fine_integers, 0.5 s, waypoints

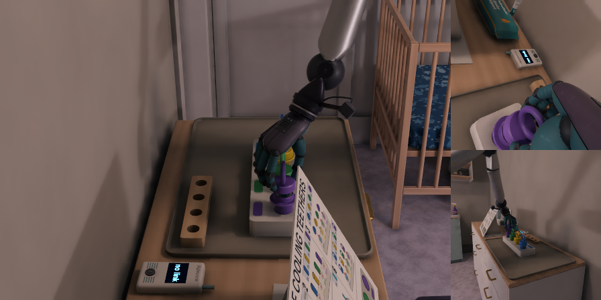R 572 200 118, 0 0 -100, 84 54 0, 42, tips 15 20 124, 22 77 125, 4 76 125, -12 70 122, -28 72 110. Base. Camera 665 1368 839, 2 -87 -48, -100 0 -4
57156,20001,11834,15126,27486,-46,4185,1532,1957,12399,2154,7700,12535,383,7586,12514,-1221,6976,12191,-2791,7159,10960,0,0,0

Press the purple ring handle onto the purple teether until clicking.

56778,20407,10777,14019,26296,-1096,2724,1930,5681,11096,2026,5183,11922,468,6244,12118,-1224,6981,12194,-2783,7144,10959,-13,11,0
